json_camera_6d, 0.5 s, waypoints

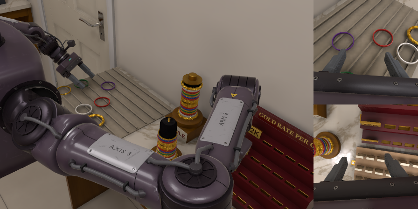R 174 148 854, -2 60 80, 78 52 -36, 78. L -296 -102 1306, 71 67 24, -28 57 -77, 81. Base. Camera 797, 5 -79 -61
{"right": {"position": [0.174, 0.148, 0.854], "rotation": [0.629, -0.616, 0.474, 0.777, 0.516, -0.360], "gripper": 0.078}, "left": {"position": [-0.296, -0.102, 1.306], "rotation": [0.652, -0.478, -0.589, -0.277, 0.573, -0.771], "gripper": 0.081}, "base": [0.000, 0.000, 0.000]}

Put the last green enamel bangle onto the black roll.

{"right": {"position": [0.174, 0.148, 0.854], "rotation": [0.629, -0.616, 0.475, 0.777, 0.516, -0.360], "gripper": 0.078}, "left": {"position": [-0.346, -0.131, 1.358], "rotation": [0.654, -0.481, -0.584, -0.268, 0.574, -0.774], "gripper": 0.081}, "base": [0.000, 0.000, 0.000]}
